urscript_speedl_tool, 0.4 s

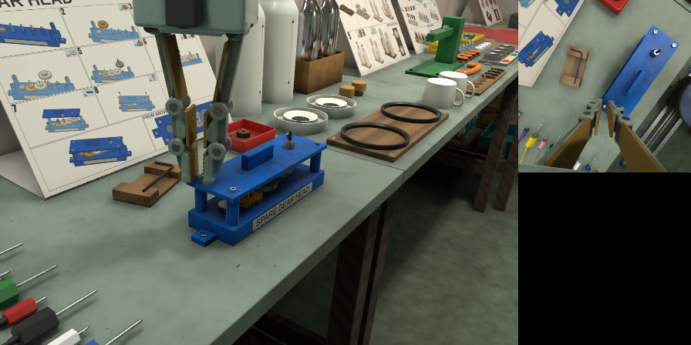R -63 239 536, 0 100 0, 98 0 -18, 14. Base. Camera 331, 2 42 91, 100 -4 0

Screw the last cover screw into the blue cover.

speedl(in_tool([0.000, 0.000, 0.000, 0.00, 0.00, -1.54]), a=5)
rq_move(235)
set_base([0.000, 0.000, 0.000])
